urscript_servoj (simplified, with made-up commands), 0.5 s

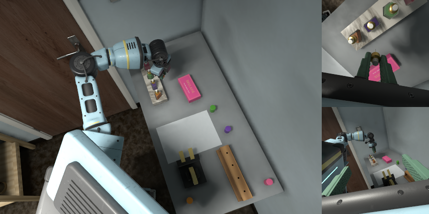R joints 75 31 -22 121 -64 65 -21, 380 -51 441, -15 99 -7, 99 15 -2, 110. L joints 88 120 -79 99 -80 78 136, 197 691 163, -2 1 -100, 39 92 0, 20. Torso joints 438. Base. Camera 365 127 1171, -14 36 -92, 99 11 -11
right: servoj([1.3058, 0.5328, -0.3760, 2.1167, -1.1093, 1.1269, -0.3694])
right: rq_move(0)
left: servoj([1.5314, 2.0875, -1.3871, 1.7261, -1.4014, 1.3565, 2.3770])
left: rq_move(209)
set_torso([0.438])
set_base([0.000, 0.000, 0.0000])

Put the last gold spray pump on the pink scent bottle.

right: servoj([1.3073, 0.5325, -0.3759, 2.1171, -1.1092, 1.1269, -0.3689])
left: servoj([1.5286, 2.1092, -1.5114, 1.3559, -1.2967, 1.3302, 2.7730])
left: rq_move(232)
